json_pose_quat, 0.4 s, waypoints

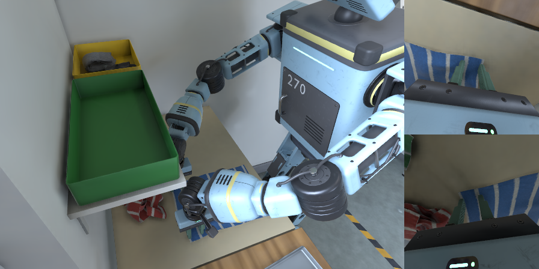R 538 -51 794, 0 1 -100, -100 1 0, 31. L 535 146 794, 0 0 -100, 100 1 0, 31. Base. Camera 669 521 1553, -29 -71 -65, -93 36 1
{"right": {"position": [0.538, -0.051, 0.794], "rotation": [0.001, -0.704, 0.710, 0.004], "gripper": 0.031}, "left": {"position": [0.535, 0.146, 0.794], "rotation": [0.002, -0.704, -0.710, -0.001], "gripper": 0.031}, "base": [0.000, 0.000, 0.000]}

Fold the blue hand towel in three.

{"right": {"position": [0.536, -0.051, 0.791], "gripper": 0.027}, "left": {"position": [0.531, 0.146, 0.791], "rotation": [0.005, -0.704, -0.710, 0.003], "gripper": 0.026}}
